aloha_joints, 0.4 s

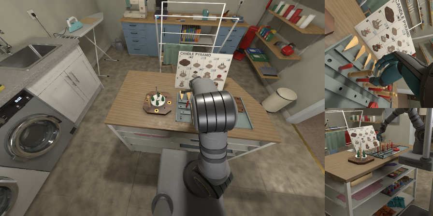R joints -45 22 -44 111 -20 20 29, 531 -9 160, -4 -25 -97, 99 -16 0, 32, tips 13 17 105, 21 61 105, 5 61 106. Torso joints 587. Base. Camera 12 167 709, 58 6 -81, 11 -99 0
[-0.789, 0.388, -0.768, 1.939, -0.342, 0.356, 0.502, 0.40, 0.013, 0.017, 0.105, 0.021, 0.061, 0.105, 0.005, 0.061, 0.106, 0.587, 0.000, 0.000, 0.000]

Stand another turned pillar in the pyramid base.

[-0.762, 0.491, -0.745, 1.959, -0.317, 0.250, 0.536, 0.39, 0.013, 0.017, 0.105, 0.020, 0.061, 0.106, 0.005, 0.061, 0.106, 0.587, 0.000, 0.000, 0.000]
